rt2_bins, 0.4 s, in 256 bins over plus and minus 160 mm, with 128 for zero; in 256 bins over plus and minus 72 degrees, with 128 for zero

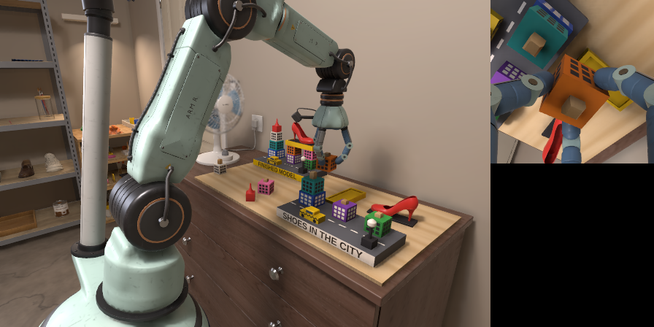R 465 -9 1041, 0 1 -100, 99 16 0, 41, tips 0 -25 146, 26 14 146, -26 14 146. Base. Camera -187 -481 1275, 58 76 -30, 79 -61 -1

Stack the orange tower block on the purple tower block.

0 116 62 133 128 128 118 208 128 128 128 127 129 128 129 129 128 128 128 128
